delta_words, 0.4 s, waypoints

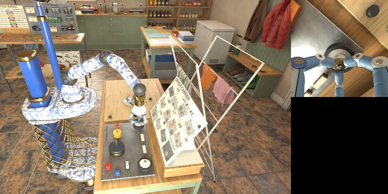R -15 779 868, -1 100 2, 95 0 31, 21, tips 0 -19 133, 17 8 133, -16 9 132. Base. Camera 837, 2 56 83, 100 -4 0

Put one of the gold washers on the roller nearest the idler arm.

R down 1 tipaway 0 open 4t500497500i502501500m498501500
